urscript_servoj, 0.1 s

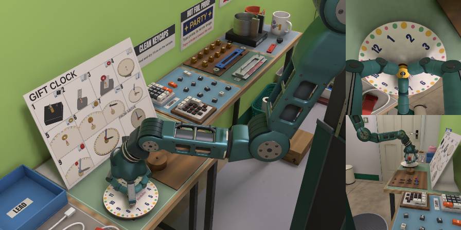R joints 33 10 85 -11 -56 -162, 431 -245 21, 0 0 -100, -67 74 0, 16, tips 0 -17 135, 14 8 136, -14 8 136. Torso joints 815. Base. Camera 674 491 852, -36 -72 -59, -89 45 0
servoj([0.5684, 0.1774, 1.4792, -0.1981, -0.9832, -2.8231])
rq_move(227)
set_thumb([0.000, -0.017, 0.135])
set_index([0.014, 0.008, 0.136])
set_middle([-0.014, 0.008, 0.136])
set_torso([0.815])
set_base([0.000, 0.000, 0.0000])

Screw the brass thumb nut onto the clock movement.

servoj([0.5683, 0.1776, 1.4645, -0.2007, -0.9679, -2.8196])
rq_move(252)
set_thumb([0.000, -0.013, 0.132])
set_index([0.008, 0.003, 0.131])
set_middle([-0.007, 0.002, 0.131])
set_base([0.000, 0.000, 0.0005])
